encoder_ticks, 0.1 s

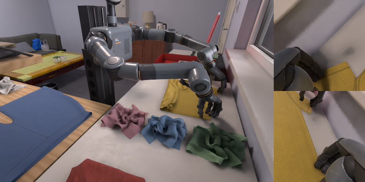R joints 61 44 -44 60 89 -64 -37, 730 -224 778, 1 -1 -100, 59 81 0, 29, tips 16 24 123, 26 69 124, 6 70 125, -15 70 121. L joints 82 37 -81 50 -103 48 -149, 749 76 777, 0 -1 -100, -99 11 0, 31, tips 17 -23 124, 26 -71 125, 6 -71 125, -15 -71 121. Torso joints 493. Base. Camera 726 -876 1199, -43 77 -47, 87 49 0
2741,2552,1542,2735,3058,1317,1631,29,16,24,123,26,69,124,6,70,125,-15,70,121,2977,2466,1128,2622,879,2593,356,31,17,-23,124,26,-71,125,6,-71,125,-15,-71,121,493,0,0,2048

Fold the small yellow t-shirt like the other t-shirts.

2741,2545,1541,2724,3059,1318,1625,30,17,24,124,26,69,125,6,69,125,-15,69,121,2973,2459,1128,2611,882,2592,349,30,17,-24,124,26,-70,125,6,-70,124,-15,-70,121,492,0,0,2048
